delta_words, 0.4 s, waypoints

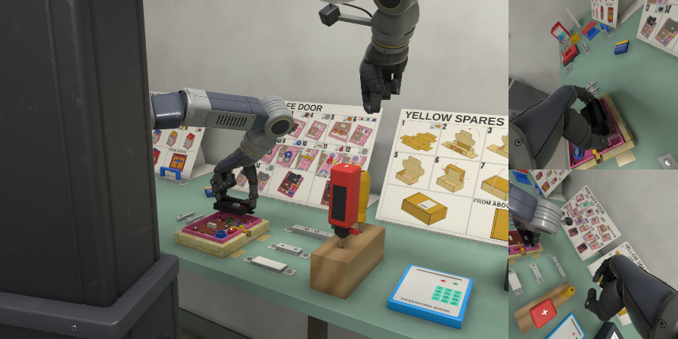R 210 123 811, 0 100 0, 9 0 100, 5, tips 17 33 106, 18 61 108, 6 43 74, -10 40 66, -22 39 59. L -43 349 1003, 0 100 -1, 82 0 -57, 76, tips 16 -3 124, 24 -94 125, 6 -94 125, -10 -43 55, -22 -41 51. Base. Camera 428, 0 27 96, 100 1 0

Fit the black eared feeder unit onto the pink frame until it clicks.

R left 1 close 1t500499500i500500500m500500500r500500500l500500500 L left 1 down 7 tipaway 1 close 15t503461494i499520500m500519498r500500500l500500500 B500500500
